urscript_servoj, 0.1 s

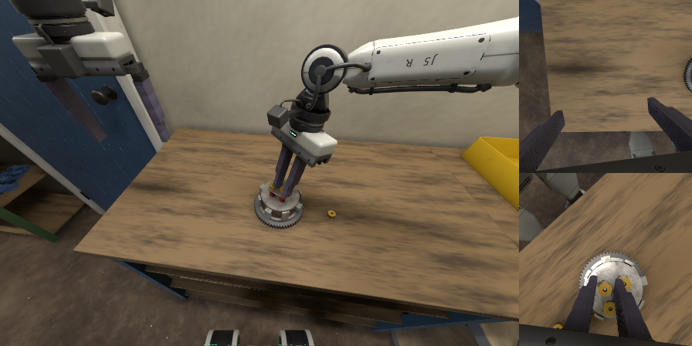R joints 116 26 -111 98 -58 72 122, 424 -58 123, -10 17 -98, 86 52 0, 26. L joints 139 42 -125 90 -56 93 -143, 463 269 252, 0 0 -100, 0 -100 0, 128. Torso joints 306. Base. Head 0 46. Camera 151 0 456, 70 0 -72, 0 -100 0
servoj([2.0211, 0.4605, -1.9371, 1.7140, -1.0157, 1.2646, 2.1237]) # right
rq_move(203) # right
servoj([2.4332, 0.7395, -2.1800, 1.5703, -0.9736, 1.6177, -2.4893]) # left
rq_move(0) # left
set_torso([0.306])
set_base([0.000, 0.000, 0.0000])
set_head([-0.0006, 0.7989])

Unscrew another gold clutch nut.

servoj([2.1248, 0.4714, -2.0445, 1.8132, -1.0277, 1.1062, 2.6457]) # right
servoj([2.4333, 0.7400, -2.1803, 1.5715, -0.9744, 1.6170, -2.4889]) # left
set_base([0.000, 0.000, -0.0001])
set_head([-0.0005, 0.7965])
